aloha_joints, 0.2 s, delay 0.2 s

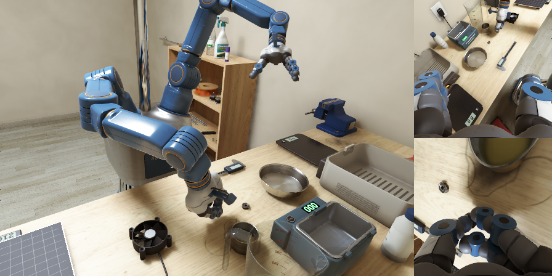R joints 21 78 68 47 115 -81 -84, 648 -99 34, 1 38 -92, 28 -89 -36, 0, tips 0 -20 115, 16 -8 110, -16 -19 89. L joints 17 -3 -6 105 32 57 -7, 444 288 303, 53 -52 -67, -78 -62 -14, 115, tips 0 72 116, 15 -71 117, -15 -71 117. Torso joints 153. Camera 1033 -416 495, -72 53 -46, 57 82 6
[0.289, -0.058, -0.112, 1.839, 0.552, 0.991, -0.119, 1.00, 0.000, 0.072, 0.116, 0.015, -0.071, 0.117, -0.015, -0.071, 0.117, 0.361, 1.366, 1.194, 0.823, 2.012, -1.417, -1.461, 0.00, 0.000, -0.020, 0.115, 0.016, -0.008, 0.110, -0.016, -0.019, 0.089, 0.153]

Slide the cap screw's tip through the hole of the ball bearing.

[0.289, -0.058, -0.112, 1.839, 0.552, 0.991, -0.119, 1.00, 0.000, 0.072, 0.116, 0.015, -0.071, 0.117, -0.015, -0.071, 0.117, 0.369, 1.392, 1.181, 0.826, 1.996, -1.392, -1.486, 0.00, 0.000, -0.017, 0.115, 0.014, -0.010, 0.107, -0.015, -0.019, 0.089, 0.153]
